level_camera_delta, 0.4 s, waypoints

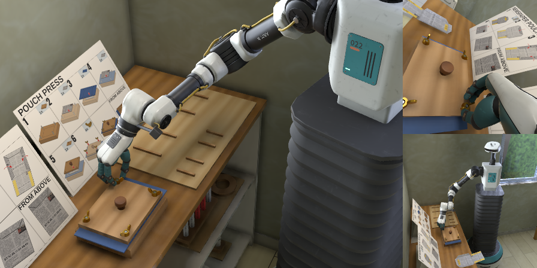R -251 1139 1199, 0 100 0, -77 0 -64, 19, tips 15 30 124, 23 64 126, 7 65 125, -10 40 66, -22 39 59. Base. Camera 2001, -1 63 77, 100 1 0

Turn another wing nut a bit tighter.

R497500499500569500498t500500500i500500499m499495499r500500500l500500500 B500500500
